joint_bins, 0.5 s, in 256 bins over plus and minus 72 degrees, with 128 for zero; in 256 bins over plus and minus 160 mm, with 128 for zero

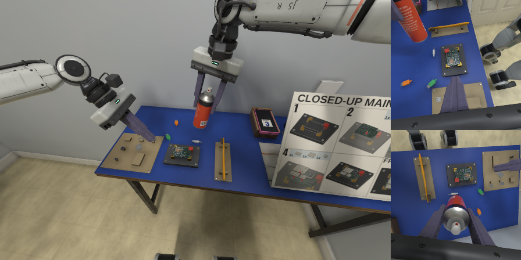R joints 116 11 -110 66 -55 79 70, 542 -15 977, 2 18 -98, 34 92 18, 51. L joints 97 57 -97 99 120 -70 122, 461 169 899, -5 -53 -85, -100 9 0, 0. Torso joints 280. Base. Head 2 45. Camera 151 3 1251, 71 3 -71, 4 -100 0

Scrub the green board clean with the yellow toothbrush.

125 109 114 99 133 138 193 83 128 128 128 128 128 128 128 3 128 128 128 128 128 128
